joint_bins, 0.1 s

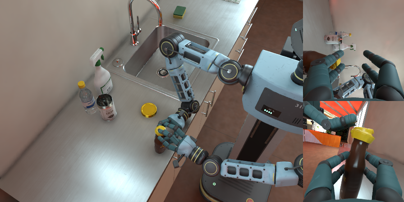R joints 51 101 -125 133 -81 -81 -141, 345 -396 99, 99 -15 8, -17 -96 23, 24, tips 19 -15 129, 19 25 132, -19 22 131, -19 -23 131. L joints 83 -18 -107 59 -137 -28 47, 375 -372 216, -15 -99 5, 1 5 100, 44, tips 19 30 131, 19 -30 131, -19 -29 131, -19 29 131. Torso joints 748. Camera 824 -126 1138, -49 -32 -81, -49 87 -4

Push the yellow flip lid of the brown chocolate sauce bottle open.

128 128 128 128 128 128 128 20 128 128 128 128 128 128 128 128 128 128 128 128 127 132 129 133 128 129 126 74 128 124 127 128 135 127 128 135 127 128 121 126 128
